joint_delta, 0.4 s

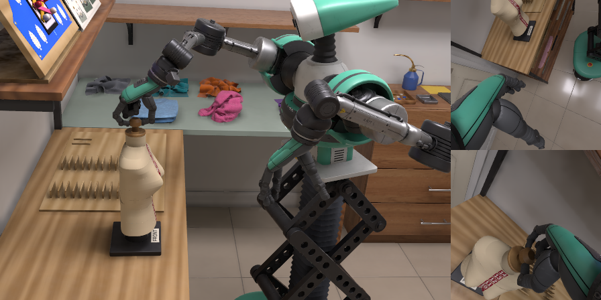R joints 113 7 -95 72 71 -86 73, 583 37 351, 0 -8 -100, 99 -17 1, 15, tips 14 27 107, 21 68 107, 6 45 63, -10 43 56, -22 42 51. L joints 69 97 -42 98 109 -101 -43, 338 494 362, -23 27 -93, -60 72 36, 96, tips 15 12 123, 21 -106 124, 4 -106 125, -13 -107 122, -28 -104 102. Torso joints 286. Base. Camera 843 1387 910, -32 -85 -41, -94 33 6

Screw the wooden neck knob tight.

R500491497491500489510486t510524488i501477487m500500500r500500500l501500501 L500500500499500500500500 B500500500
